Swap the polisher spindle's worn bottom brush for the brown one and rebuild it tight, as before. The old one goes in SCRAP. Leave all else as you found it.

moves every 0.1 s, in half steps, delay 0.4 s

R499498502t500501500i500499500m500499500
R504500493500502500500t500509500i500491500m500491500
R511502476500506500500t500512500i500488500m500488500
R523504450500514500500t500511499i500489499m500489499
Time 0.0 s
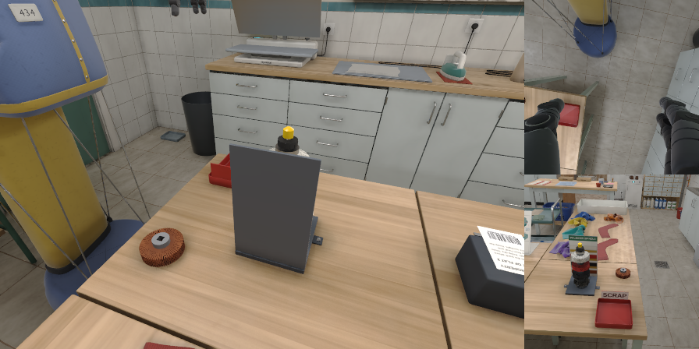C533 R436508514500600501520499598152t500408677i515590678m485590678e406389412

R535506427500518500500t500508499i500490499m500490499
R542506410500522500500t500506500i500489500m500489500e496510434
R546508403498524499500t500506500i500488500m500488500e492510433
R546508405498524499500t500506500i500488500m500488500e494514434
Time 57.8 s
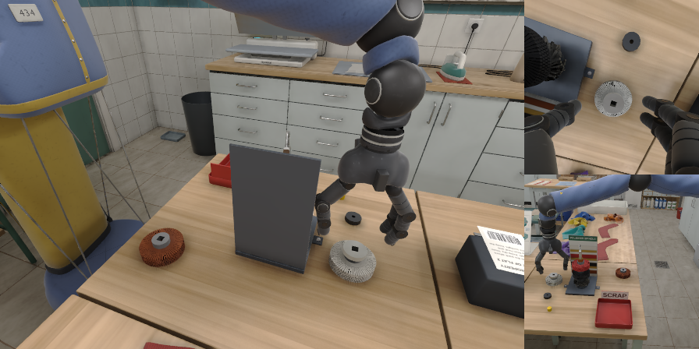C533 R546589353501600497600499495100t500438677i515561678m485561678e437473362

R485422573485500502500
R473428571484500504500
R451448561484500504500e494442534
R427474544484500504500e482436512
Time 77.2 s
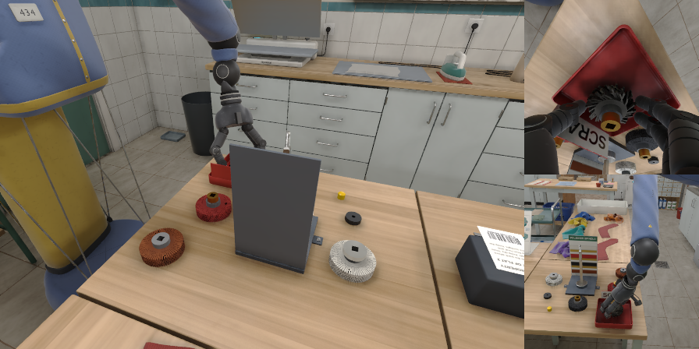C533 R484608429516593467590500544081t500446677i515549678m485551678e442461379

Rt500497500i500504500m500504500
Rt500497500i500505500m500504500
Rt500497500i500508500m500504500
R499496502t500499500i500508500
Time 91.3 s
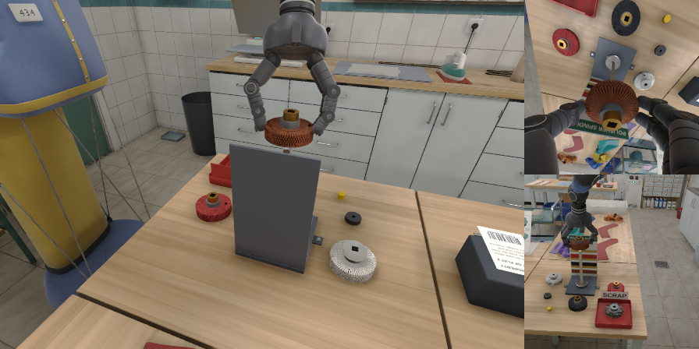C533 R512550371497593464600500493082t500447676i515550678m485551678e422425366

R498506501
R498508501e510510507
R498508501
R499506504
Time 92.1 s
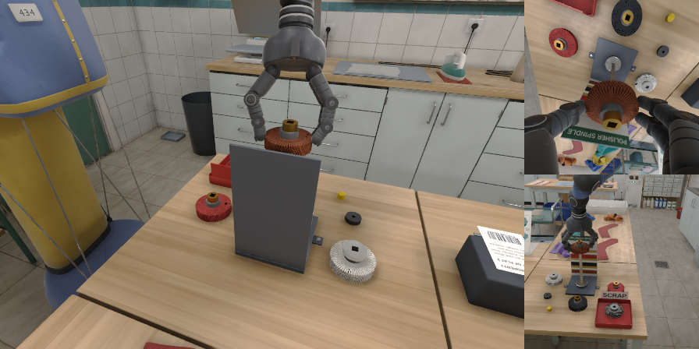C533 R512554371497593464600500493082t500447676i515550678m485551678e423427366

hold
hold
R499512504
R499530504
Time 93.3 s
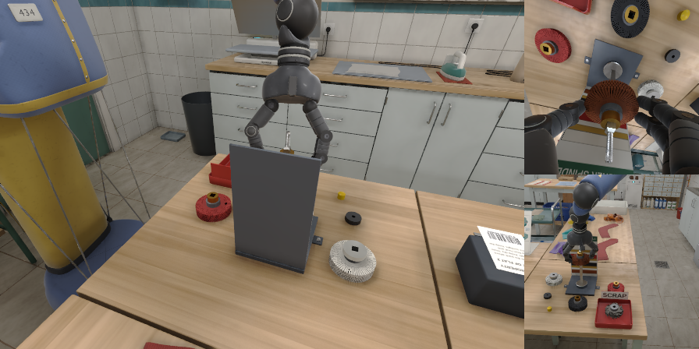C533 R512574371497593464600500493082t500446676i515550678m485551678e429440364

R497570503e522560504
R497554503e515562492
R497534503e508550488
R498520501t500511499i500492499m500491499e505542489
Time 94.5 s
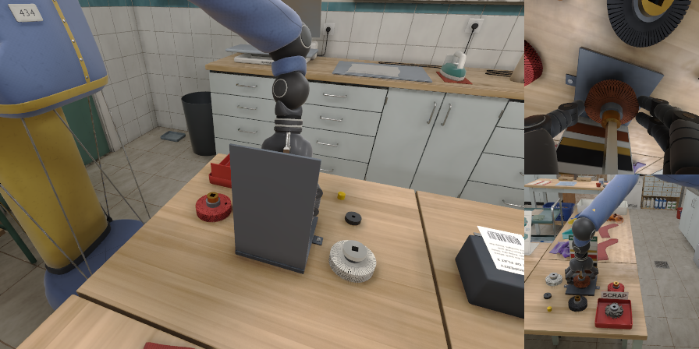C533 R512602371497593464600500493087t500444676i515552678m485554678e434464359

R499494504
R499484512
R499470525
R503452540
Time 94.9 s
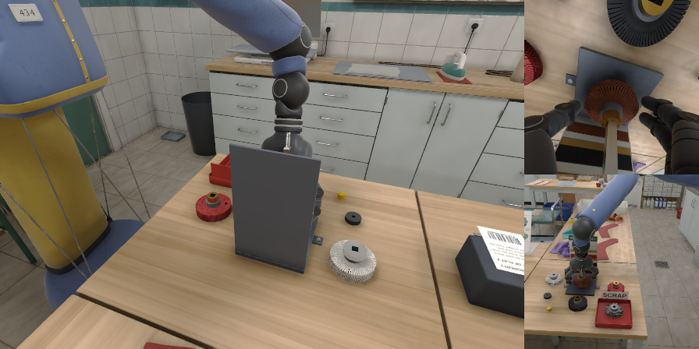C533 R512602371497593464600500493099t500438676i515560678m485560678e434464359

R507440554
R514450568e519482549
R520470576e528496562
R530490584498498501500e533514572
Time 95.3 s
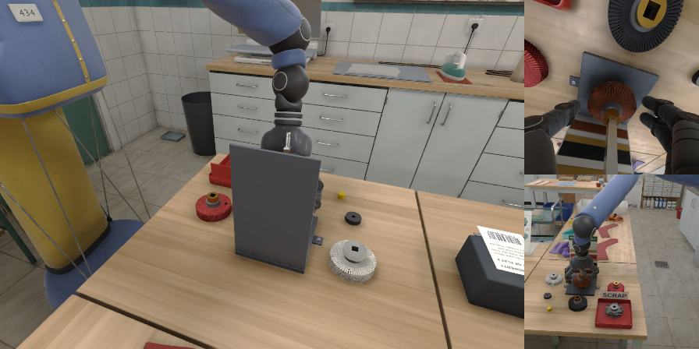C533 R513597376498593464600500493100t500438676i515560678m485560678e434460361

R534506585e537530575
R530514577500498500500e533532568
R524516561e526530555
R512518537501498498500e519526537
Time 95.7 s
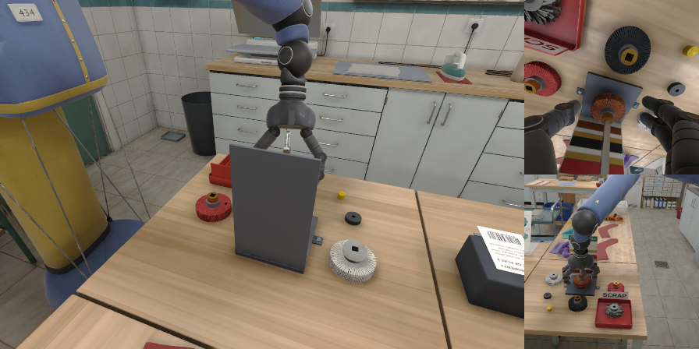C533 R517590391497593463600500493100t500438676i515560678m485560678e439458373

R505520520
R500514506
R499504504
hold
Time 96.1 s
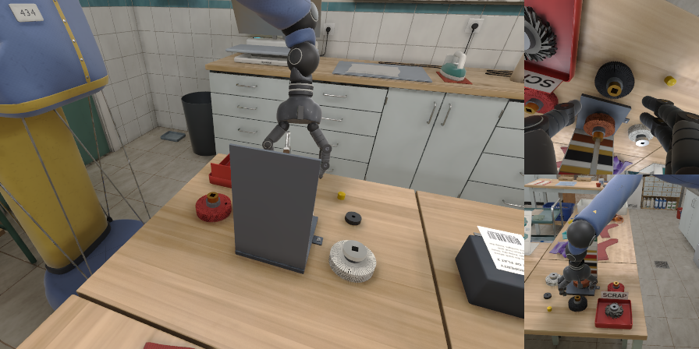C533 R522594405498593463600500494100t500438676i515560678m485560678e444462385

hold
R498510501
R498528501
R498544501
R499548502t500503500i500499500m500499500
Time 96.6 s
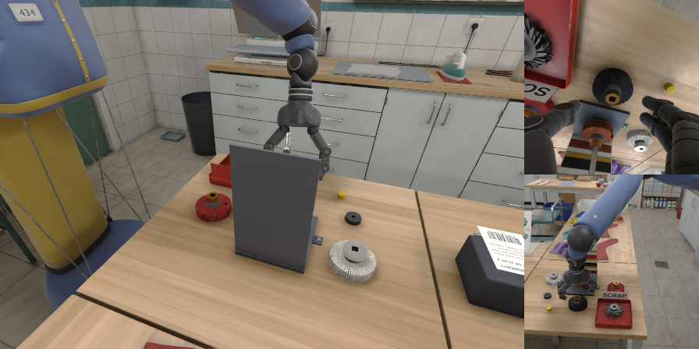C533 R523596405498593463600500495100t500438676i515560678m485560678e444464385

R497544503t500502500i500498500m500498500
R497530503t500505500i500496500m500496500
R497516503t500503500i500498500m500498500
R499506504t500506500i500496500m500496500
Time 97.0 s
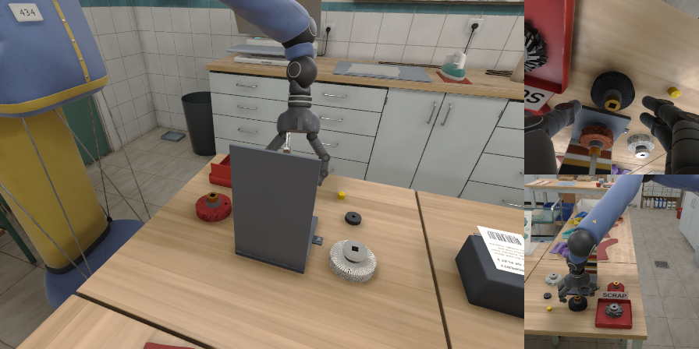C533 R522603405498593464600500495100t500438676i515560678m485560678e446470386

R499500502t500498500i500499500m500499500
Rt500502500i500495500m500495500e504506509
Rt500507500i500492500m500492500
Rt500511500i500489500m500490500
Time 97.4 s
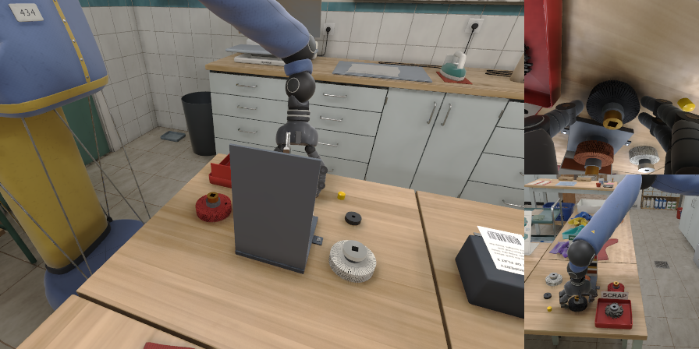C533 R522610405498593463600500495093t500443676i515557678m485558678e446474386

Rt500512500i500489500m500490500
Ri500492499m500490499
R498496501t500513499i500490499m500488499
R498486501
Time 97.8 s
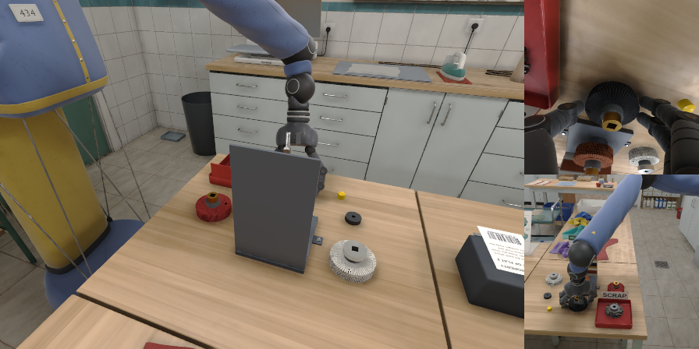C533 R522610405498593464600500495084t500446676i515552678m485553678e446474387

R498476501m500488499
R499480502
R499490504
hold
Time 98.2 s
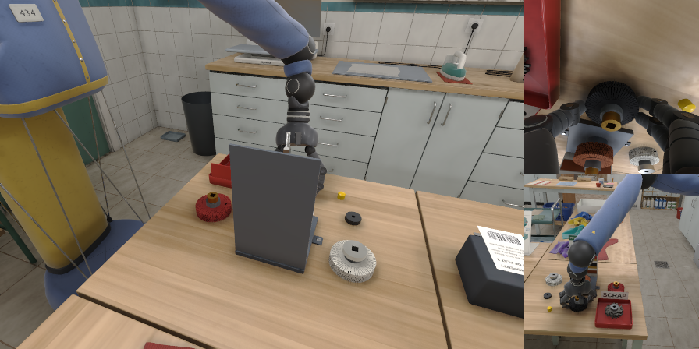C533 R522610405498593464600500495082t500447677i515550678m485552678e446473386

hold
R497478503t500514498m500487499
R498454501t500515498i500489499
R499426498m500486499e494460500
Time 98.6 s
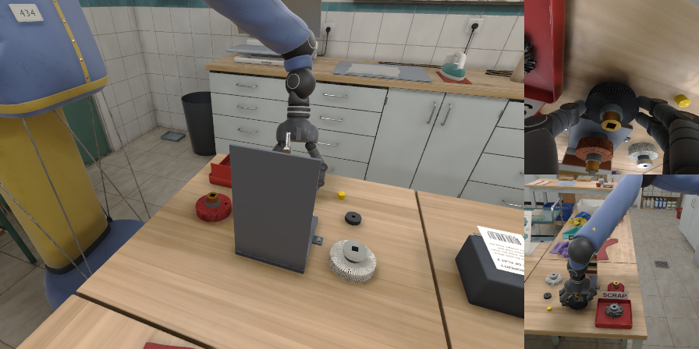C533 R522607405498593464600500495082t500447677i515550678m485552678e446472386

R495408495e490446499
R495396488e484442489
R494396486e482444489
R495396482499500502500e481440494
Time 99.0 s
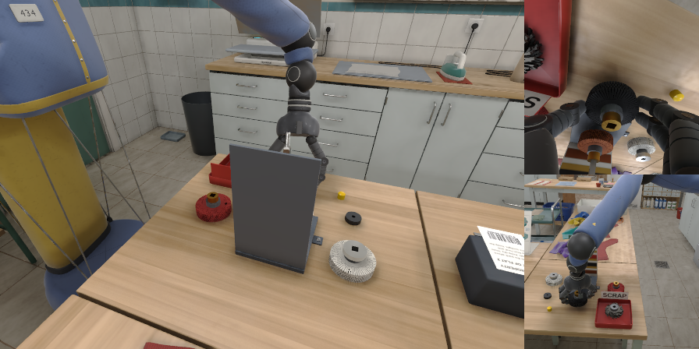C533 R522599405498593464600500495081t500447677i515550678m485552678e444466385

R495396482e478426510
R493394481e476424512
R492394483e474436503
R491396479e475442501
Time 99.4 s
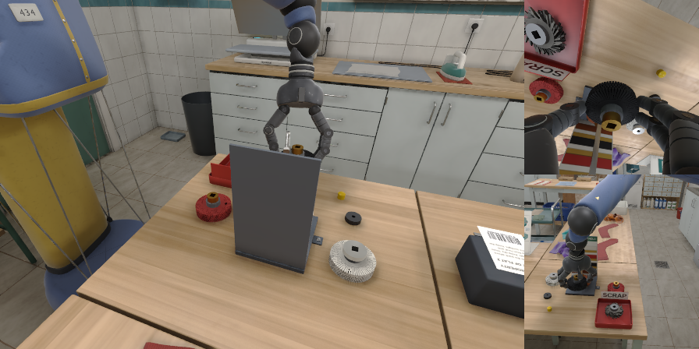C533 R521577402499593464600500495081t500447677i515550678m485552678e439450381

R491400473e469430512
R485410456e464434502
R477424441e463452477
R471446421e464472452
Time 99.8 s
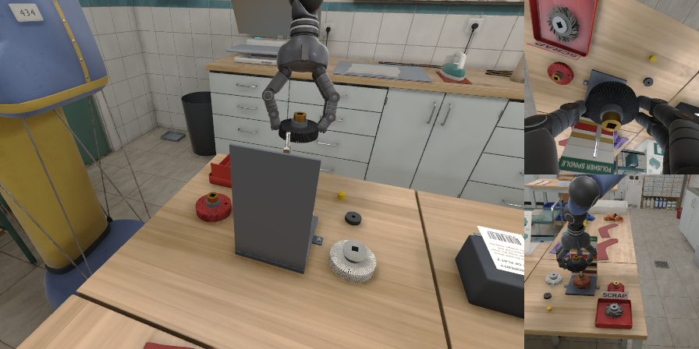C533 R520555397499593464600500495081t500447677i515550678m485552678e432433381

R470468416e467484447
R474492432500498500500e479498457
R482510453
R490524476
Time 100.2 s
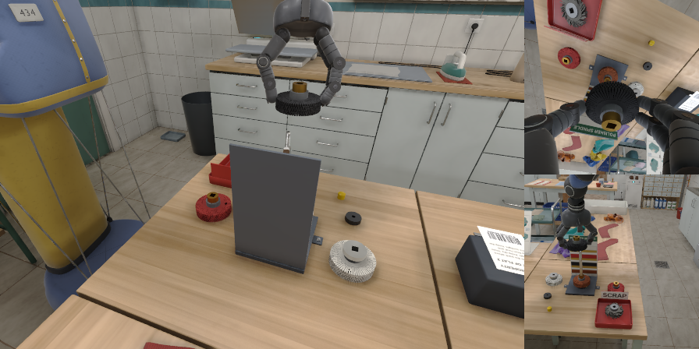C533 R516539384498593464600500495081t500447677i515550678m485552678e423420375

R495528495
R498518501
hold
hold
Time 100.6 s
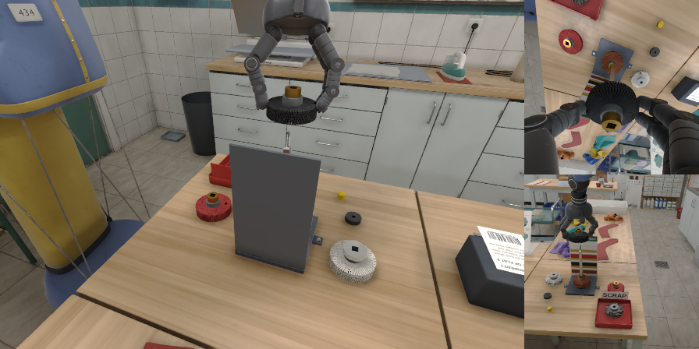C533 R513541372499593464600500496081t500447677i515550678m485552678e419420367

hold
R497496503
R497502503
R497506503
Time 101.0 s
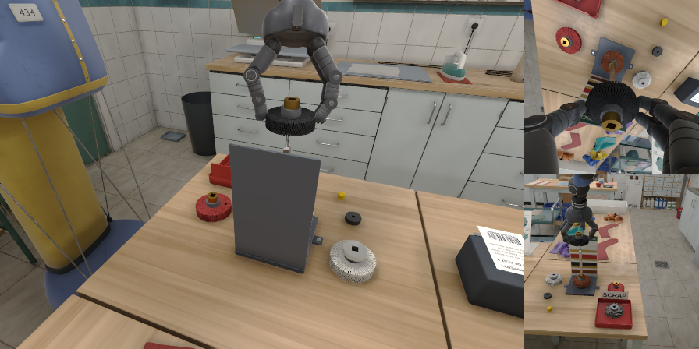C533 R512543372499593464600500496081t500447677i515550678m485552678e420422366

R499508504
R499506504
R497506503
R497508503
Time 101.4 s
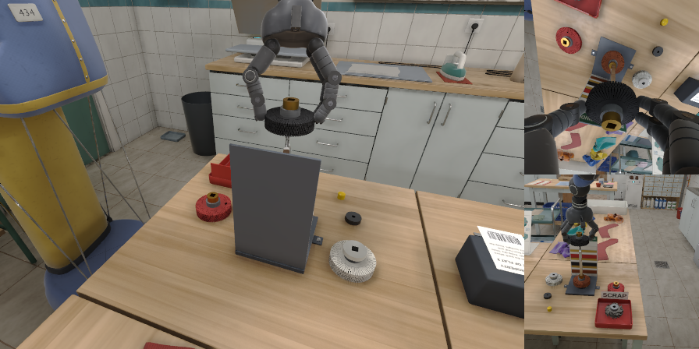C533 R512544372499593464600500496081t500447677i515550678m485552678e420422365

R498508501
R498508501
R497508503
R499508504
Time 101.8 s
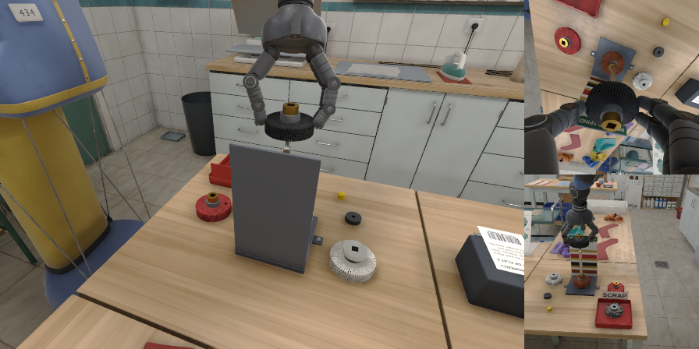C533 R512547372499593464600500496081t500447677i515550678m485552678e420424365

R499506504
R498506501
R498508501e510510507
R497508503
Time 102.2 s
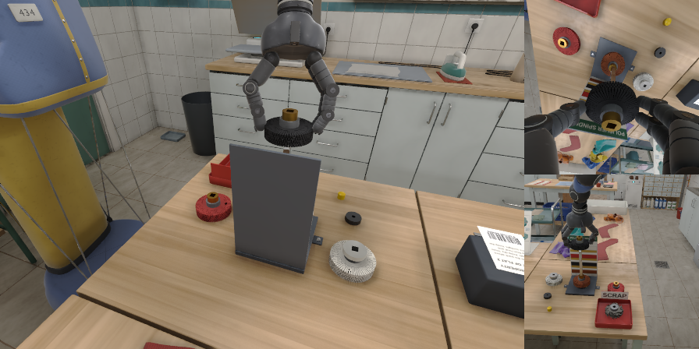C533 R512549372499593464600500496081t500447677i515550678m485552678e421425365

R499506504
R499506504
R499508504
R497508503
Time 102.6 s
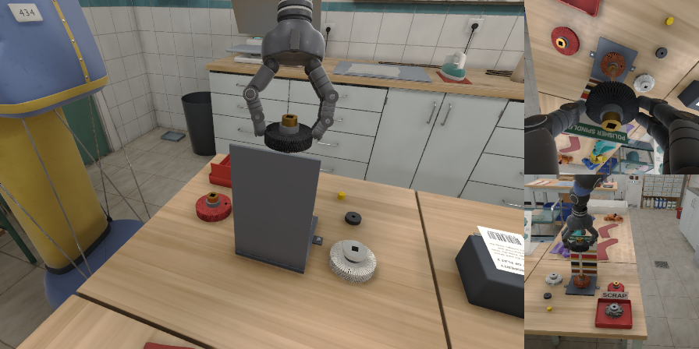C533 R512552372499593464600500496081t500447677i515550678m485552678e422426365

R498508501
R497506503
R499502504
hold
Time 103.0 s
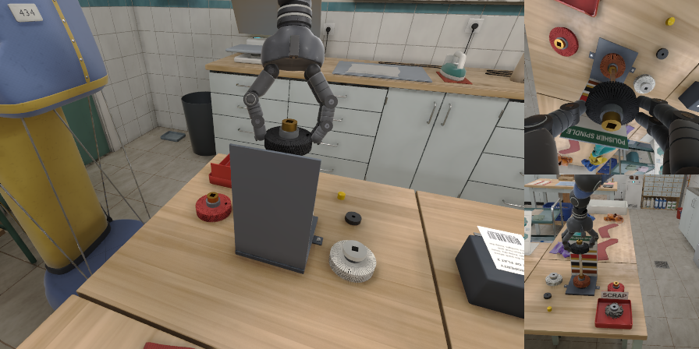C533 R512554372499593464600500496081t500447677i515550678m485552678e423427365

hold
R498512501
R498530501
R498542501
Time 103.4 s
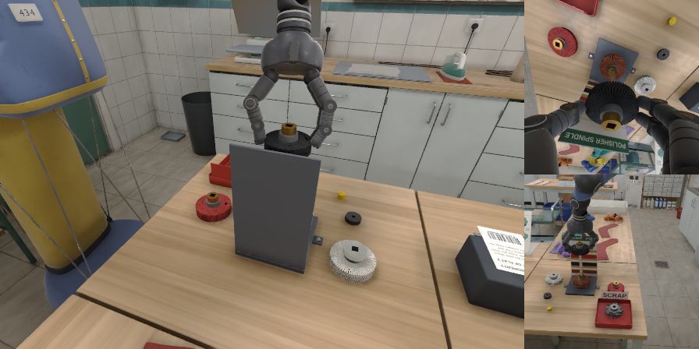C533 R512556372499593464600500496081t500447676i515550678m485552678e423428365

R499546504e519532506
R497558503
R497566503
R498574501e524574480
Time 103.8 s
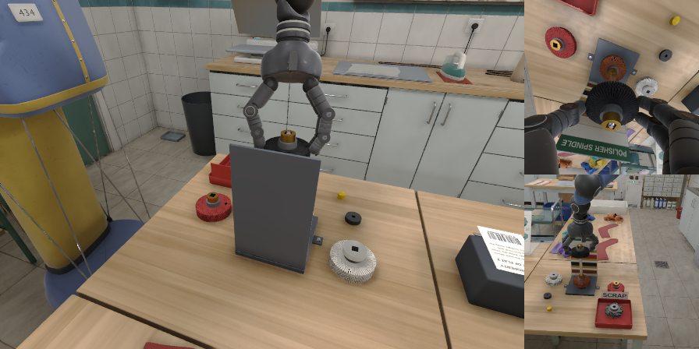C533 R512562372499593464600500496081t500447676i515550678m485552678e425432364

R498576501e524580480
R498566501e521564491
R497548503
R496528505
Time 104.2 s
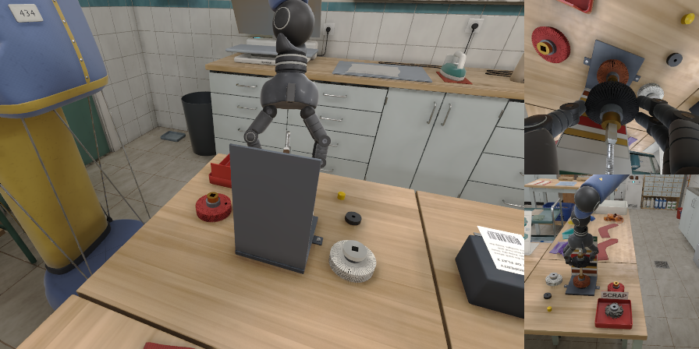C533 R512577372498593464600500496081t500447676i515550678m485552678e429442362

R497514503t500511499i500492499m500490499
Rt500504500i500497500m500497500
Rt500499500i500501500m500501500
Rt500498500i500502500m500502500
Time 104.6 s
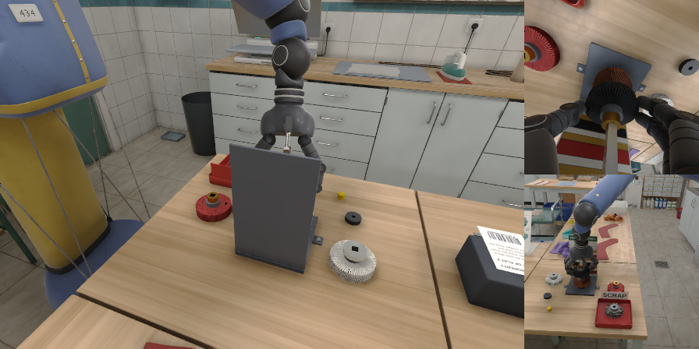C533 R512589372498593464600500496081t500447676i515550678m485552678e431451361

Rt500497500i500503500m500503500
Rt500496500i500504500m500504500
R499496502t500493500i500508500m500506500
hold
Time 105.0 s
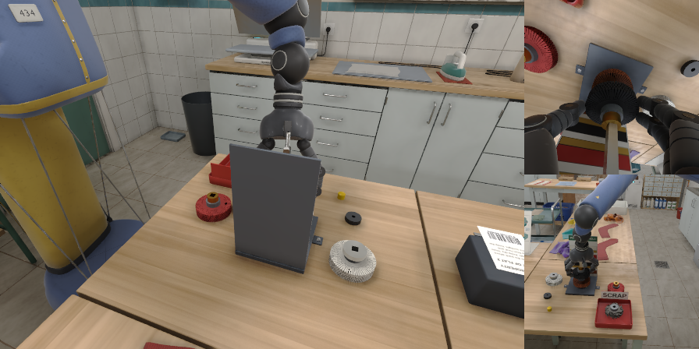C533 R512590372499593464600500496085t500445676i515552678m485554678e432452361

hold
R499480516
R499462533
R497444547
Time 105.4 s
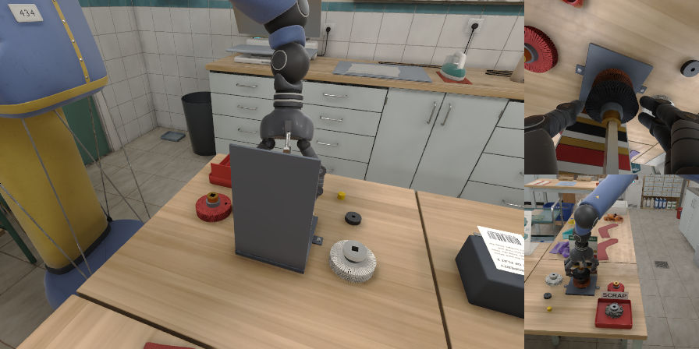C533 R512589372499593464600500496097t500439677i515559678m485559678e432452361

R488440555e502468528
R464460552
R438490543
R415514534499502502500e488498478
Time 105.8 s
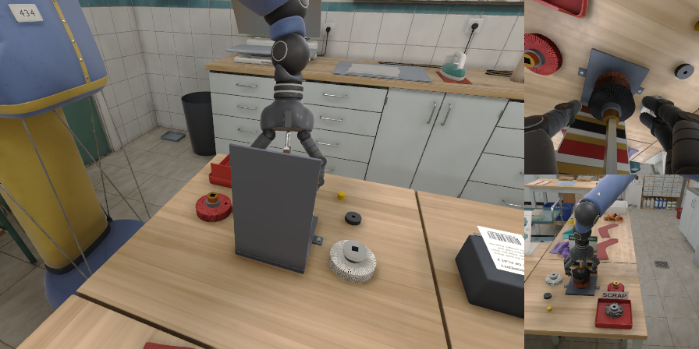C533 R512583377499593464600500496100t500438677i515560678m485560678e431448363

R401526532e487502473
R396532529e487510467
R396538520e487516465
R401542511e487518465
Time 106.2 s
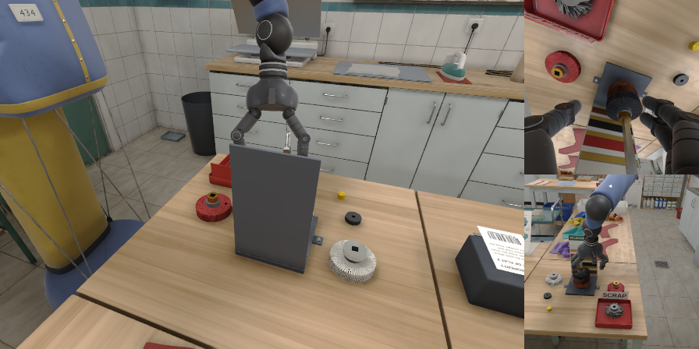C533 R500580386499593463600499496100t500438677i515560678m485560678e428442362

R412544502501502502500e490524468
R442542500
R470536502
R491520504
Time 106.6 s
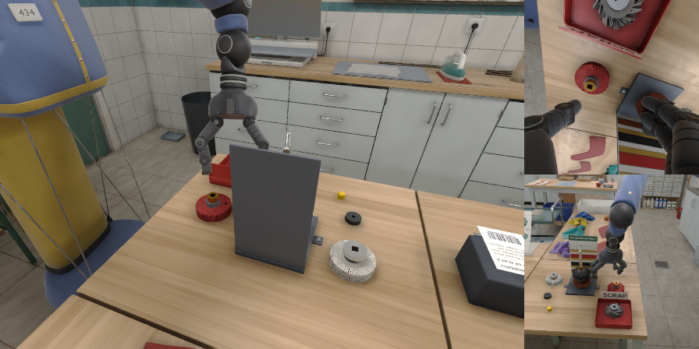C533 R478588390499593463600499496100t500438677i515560678m485560678e425444355

hold
hold
R498496501
R498500501
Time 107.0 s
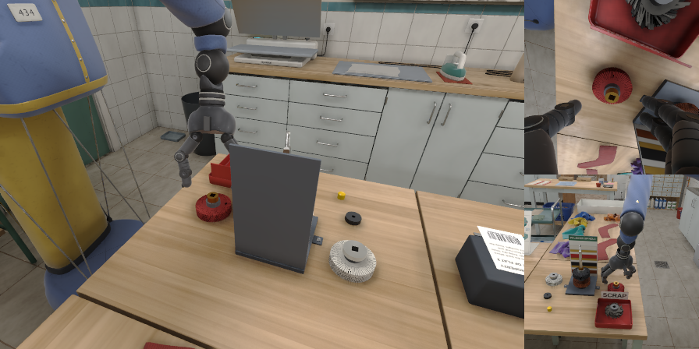C533 R470596390498593463600500495100t500438677i515560678m485560678e426449352

R498512499
R498526499
R498540501
R498548501t500503500i500499500m500499500e517538507
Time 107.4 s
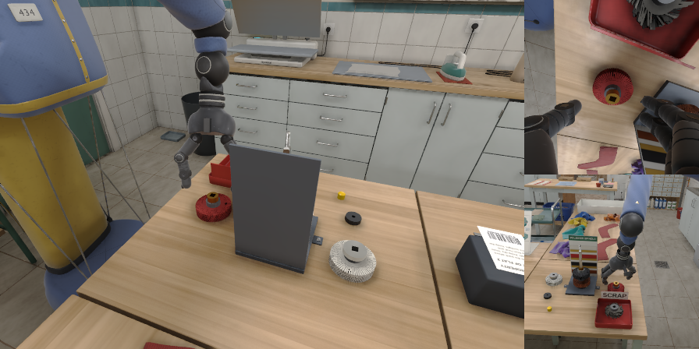C533 R469596390498593464600500495100t500438677i515560678m485560678e426449352

R498544501t500502500i500498500
R498530501t500505500i500495500m500496500
R497518503t500502500i500498500m500498500
R499508504t500506500i500496500m500496500
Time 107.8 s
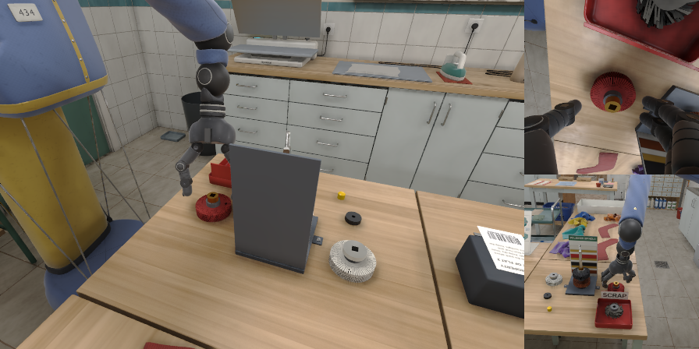C533 R469605389497593464600501495099t500439677i515560678m485560678e428455352

Rt500498500i500499500m500499500
Rt500502500i500495500m500496500
Rt500506500i500493500m500493500
Rt500511500i500490500m500490500
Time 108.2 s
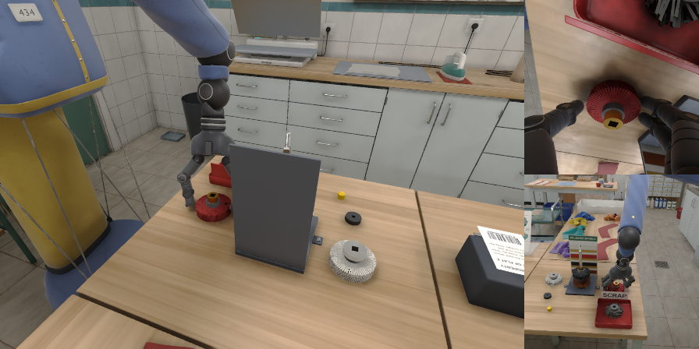C533 R469610389498593463600501495092t500443677i515557678m485557678e430459353

Rt500512499i500489499m500489499
Rt500512499i500489499m500489499
R498496501t500513499m500489499
R498486501
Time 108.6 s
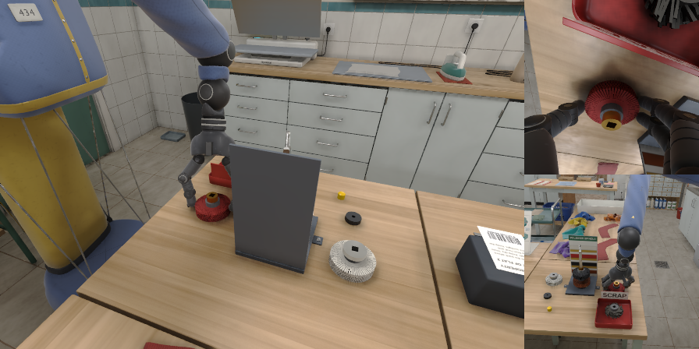C533 R469610389498593464600500495083t500446677i515551678m485552678e430459353

R499476502
R499480502
R497490503
hold
hold
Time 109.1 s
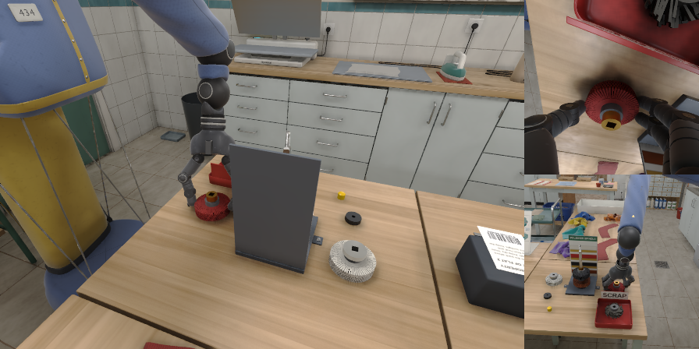C533 R470608389498593464600500495082t500447677i515550678m485552678e429457352

R499478502t500514498i500489499m500488499
R500454500i500488499e490470499
R505424497t500515498e480450496
R514404496m500487499e474442495
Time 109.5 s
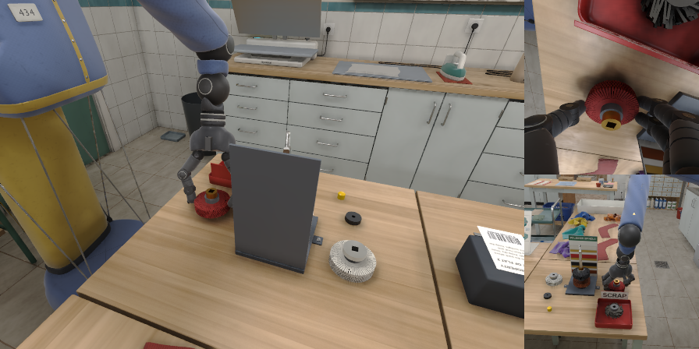C533 R469607389498593464600500495082t500447677i515550678m485552678e429457352

R525396493e473442494
R532398488e475446499
R537400486e476448504
R540398484e476448505
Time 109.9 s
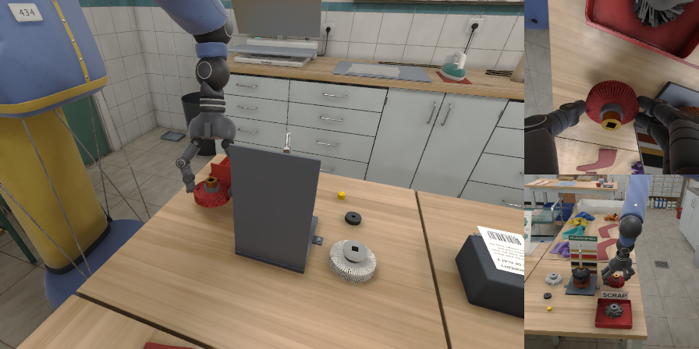C533 R471593389498593464600500495081t500447676i515550678m485552678e424446351

R538398484498500499500e477452506
R537398486e479454509
R537398486e480438527
R542402485e483430545
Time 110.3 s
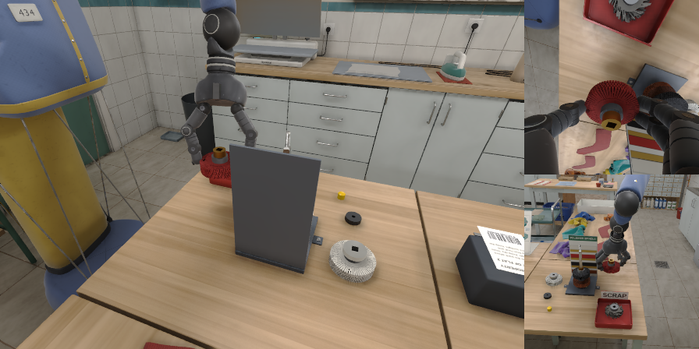C533 R479571385498593464600500495081t500447676i515550678m485552678e418433351

R554410480498498499500e490448541
R567422471e503476532
R579446464e520500531
R586466462e532516534
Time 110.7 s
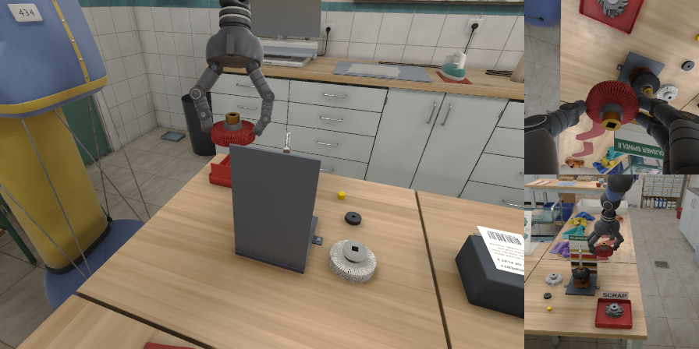C533 R488550382498593464600500495081t500447676i515550678m485552678e412419356

R571490470e535526531
R552508479e533530522
R527524491e526530510
R509528498e519526499
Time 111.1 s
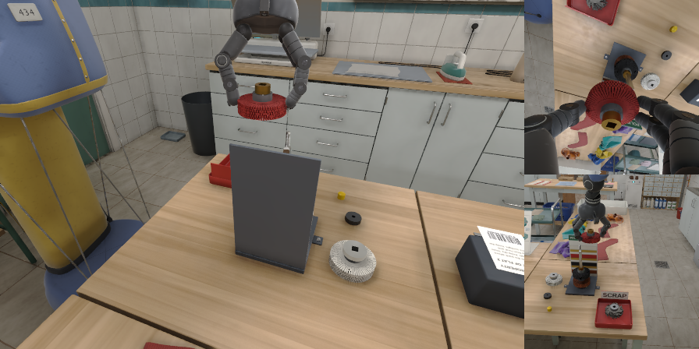C533 R505538374498593464600501496081t500447676i515550678m485552678e415417363

R498520501e511520497
hold
hold
hold
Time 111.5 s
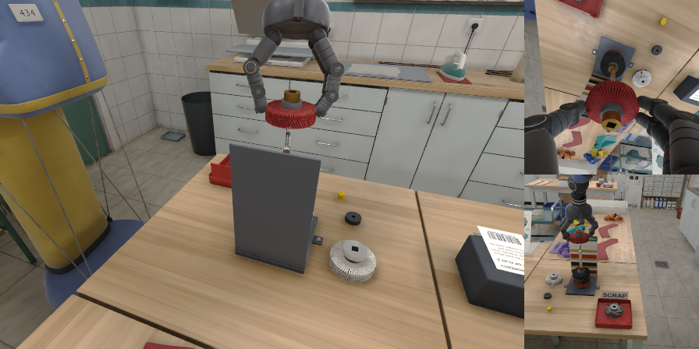C533 R513542371498593463600500496081t500447676i515550678m485552678e420421366

hold
R499502504
R497506503
R497508503
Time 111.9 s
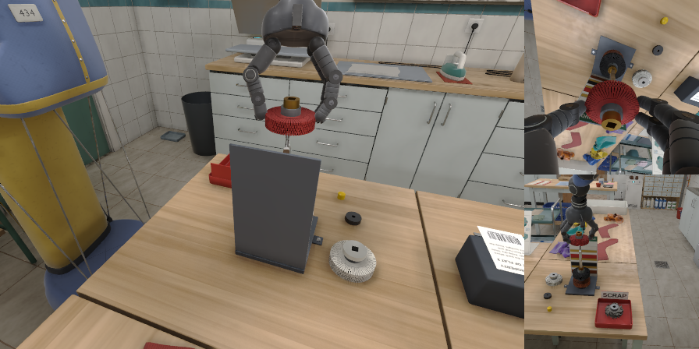C533 R512543371499593463600500496081t500447676i515550678m485552678e420422366

R497508503
R499508504
R499506504
R497508503
R497508503
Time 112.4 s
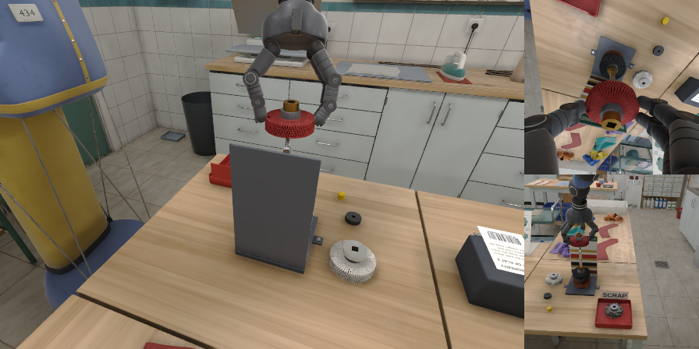C533 R512545371499593463600500496081t500447676i515550678m485552678e420423365

R498508501
R499508502
R499508502
R499506504
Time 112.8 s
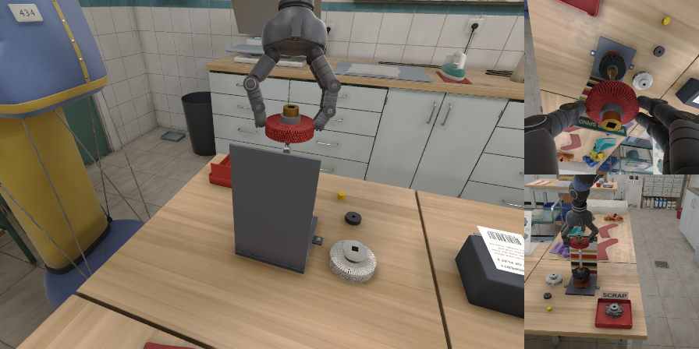C533 R512548371499593463600500496081t500447676i515550678m485552678e421425365

R497506503
R497506503
R498506501
R497508503
